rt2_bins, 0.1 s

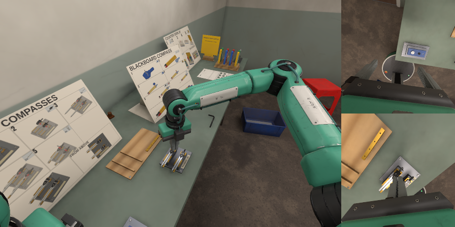R 522 -364 57, -1 1 -100, -61 -79 0, 3. L 492 92 238, 0 0 -100, 0 -100 0, 110. Base. Camera 325 53 579, 36 -70 -61, -89 -46 0

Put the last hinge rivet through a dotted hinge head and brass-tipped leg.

0 128 128 126 130 130 128 255 128 128 128 128 128 128 0 128 128 128
